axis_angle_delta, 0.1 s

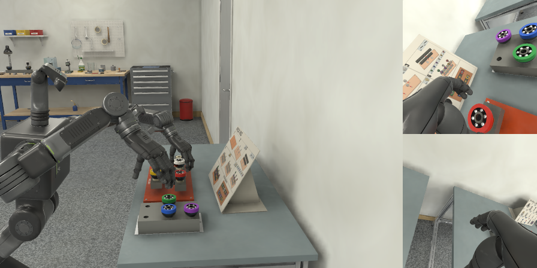R 474 -431 321, 0 0 -100, 88 -47 0, 96, tips 15 -12 123, 21 106 124, 4 106 125, -13 107 122, -28 104 102. L 558 132 147, 0 0 -100, -77 64 0, 73, tips 15 -3 125, 24 -91 126, 6 -91 126, -10 -40 66, -21 -39 60. Base. Camera 535 -1391 706, 7 96 -26, 100 -8 -1

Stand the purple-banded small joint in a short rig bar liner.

right position: 0.0 0.0 0.0; rotation: 0.99 0.17 0.02 0.1
left position: 0.4 -4.4 1.2; rotation: 0.43 0.85 -0.31 0.1; gripper: 7.4; thumb: 0.0 0.1 0.0; index: 0.0 -0.1 0.0; middle: 0.0 0.0 0.0; ring: 0.0 0.0 0.0; little: 0.0 0.0 -0.1
base: 0.0 0.0 0.0
